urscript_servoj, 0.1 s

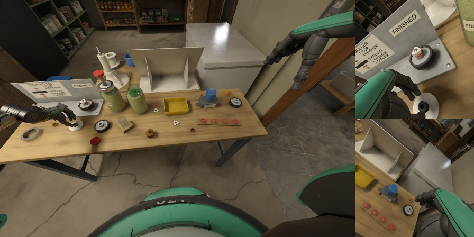R joints 23 72 20 135 78 -101 38, 376 -313 380, 0 0 -100, 100 0 0, 96, tips 15 -12 123, 21 106 124, 4 106 125, -13 107 122, -28 104 102. L joints 41 74 -55 84 57 -37 35, 523 501 47, 0 0 -100, -97 -26 0, 28, tips 15 -25 125, 24 -69 126, 6 -69 126, -10 -40 66, -21 -39 60. Torso joints 272. Base. Camera 118 -8 557, 59 -7 -81, -10 -99 1
servoj([0.3994, 1.2647, 0.3467, 2.3549, 1.3571, -1.7660, 0.6595]) # right
rq_move(0) # right
set_thumb([0.015, -0.012, 0.123]) # right
set_index([0.021, 0.106, 0.124]) # right
set_middle([0.004, 0.106, 0.125]) # right
set_ring([-0.013, 0.107, 0.122]) # right
set_little([-0.028, 0.104, 0.102]) # right
servoj([0.7119, 1.2982, -0.9618, 1.4590, 0.9961, -0.6533, 0.6148]) # left
rq_move(180) # left
set_thumb([0.015, -0.025, 0.125]) # left
set_index([0.024, -0.069, 0.126]) # left
set_middle([0.006, -0.069, 0.126]) # left
set_ring([-0.010, -0.040, 0.066]) # left
set_little([-0.021, -0.039, 0.060]) # left
set_torso([0.272])
set_base([0.000, 0.000, 0.0000])

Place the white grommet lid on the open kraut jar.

servoj([0.7066, 1.2890, -0.9641, 1.4480, 0.9887, -0.6440, 0.6165]) # left
